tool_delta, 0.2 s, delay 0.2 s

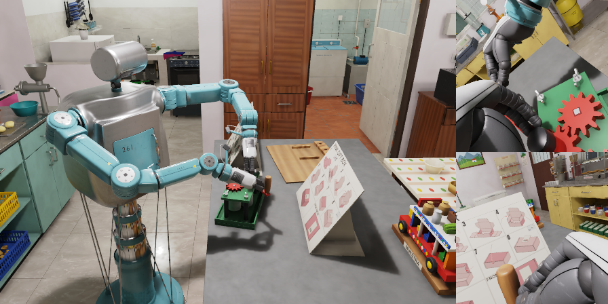R 119 659 1177, 63 57 53, 64 0 -77, 0, tips 14 38 125, 18 50 125, 6 44 72. L 76 674 1306, 0 100 0, -12 0 99, 35, tips 15 -22 124, 24 -72 125, 6 -72 125. Base. Camera 854, 0 41 91, 100 1 0

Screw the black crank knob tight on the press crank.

R500500500t500504499i500503500m500500500 L500499500500501421489t500494500i500504500m500505500
